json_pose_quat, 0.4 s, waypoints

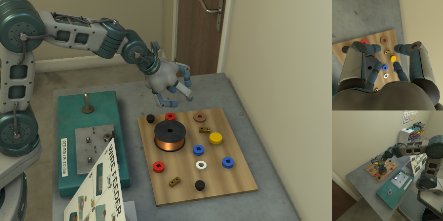R 657 228 161, 58 14 -80, 48 -86 20, 54, tips 0 -37 158, 36 0 158, 0 36 158, -36 0 158. Base. Camera 397 -698 959, 17 72 -67, 98 -21 2
{"arm": {"position": [0.657, 0.228, 0.161], "rotation": [0.017, 0.911, 0.269, 0.313], "gripper": 0.054, "thumb": [0.000, -0.037, 0.158], "index": [0.036, 0.000, 0.158], "middle": [0.000, 0.036, 0.158], "ring": [-0.036, 0.000, 0.158]}, "base": [0.000, 0.000, 0.000]}

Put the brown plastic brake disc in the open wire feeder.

{"arm": {"position": [0.728, 0.254, 0.069], "rotation": [-0.005, 0.951, 0.282, 0.124], "index": [0.036, 0.000, 0.157], "middle": [0.000, 0.036, 0.157], "ring": [-0.036, 0.000, 0.157]}}
